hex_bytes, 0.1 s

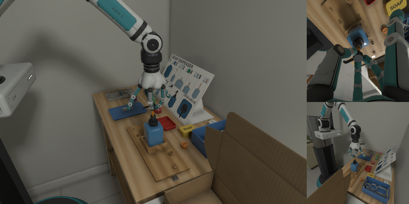R -11 409 702, 0 100 0, 46 0 -89, 18, tips 0 -16 146, 97 -31 142, 10 15 146, -10 14 147, -92 -30 144. Camera 633, -1 49 87, 100 2 0

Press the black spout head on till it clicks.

7FE804835800800800FAB8007F08098008008007F580B7F38008008008147FD80A
